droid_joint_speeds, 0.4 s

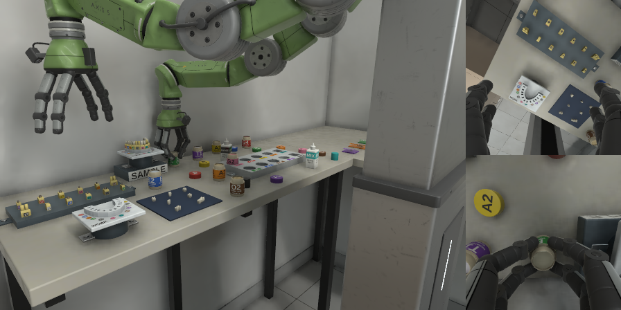R joints -22 38 5 45 146 106 78, 592 5 38, 0 0 -100, 0 100 0, 10, tips 19 -13 145, 18 13 146, -18 14 146, -18 -15 145. L joints 26 -35 91 58 116 152 -148, 402 352 207, -1 0 -100, 52 -85 0, 126, tips 18 74 147, 18 -74 147, -18 -74 147, -18 74 147. Torso joints 834. Base. Camera -251 579 304, 68 -69 -26, -71 -71 1

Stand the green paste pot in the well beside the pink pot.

[0.01, -0.62, 0.53, 0.63, -0.43, 0.80, -0.44, 1.00, -0.001, 0.000, 0.003, 0.000, 0.000, 0.000, 0.000, 0.000, 0.000, 0.000, 0.000, 0.000, 0.00, -0.02, 0.01, 0.01, 0.00, 0.00, 0.00, 0.00, 0.000, 0.000, 0.000, 0.000, 0.000, 0.000, 0.000, 0.000, 0.000, 0.000, 0.000, 0.000, 0.000, 0.000, 0.000, 0.000]
